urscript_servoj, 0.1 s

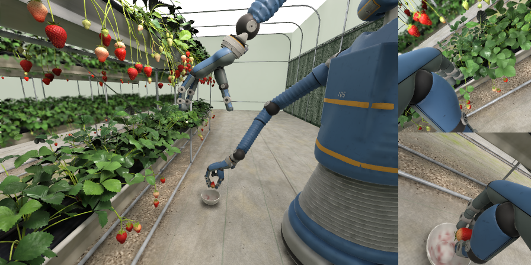R joints 51 27 72 57 5 39 -64, 730 -313 161, 11 0 -99, 95 -29 10, 24, tips 27 49 198, 42 100 200, 11 99 199, -18 68 92. L joints 149 -11 2 108 30 -4 -20, 721 181 798, 0 0 -100, -100 0 0, 154, tips 26 17 196, 37 -167 198, 7 -168 200, -22 -169 194. Torso joints 13. Camera 616 931 866, 17 -96 -23, -98 -18 1
servoj([0.8896, 0.4660, 1.2515, 0.9990, 0.0816, 0.6849, -1.1193]) # right
rq_move(215) # right
set_thumb([0.027, 0.049, 0.198]) # right
set_index([0.042, 0.100, 0.200]) # right
set_middle([0.011, 0.099, 0.199]) # right
set_ring([-0.018, 0.068, 0.092]) # right
servoj([2.6089, -0.1867, 0.0342, 1.8856, 0.5318, -0.0758, -0.3459]) # left
rq_move(0) # left
set_thumb([0.026, 0.017, 0.196]) # left
set_index([0.037, -0.167, 0.198]) # left
set_middle([0.007, -0.168, 0.200]) # left
set_ring([-0.022, -0.169, 0.194]) # left
set_torso([0.013])

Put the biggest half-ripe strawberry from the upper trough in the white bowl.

servoj([0.8613, 0.4277, 1.2487, 0.9120, 0.0600, 0.6412, -1.0932]) # right
rq_move(239) # right
set_thumb([0.027, 0.054, 0.197]) # right
set_index([0.041, 0.096, 0.199]) # right
set_middle([0.011, 0.098, 0.198]) # right
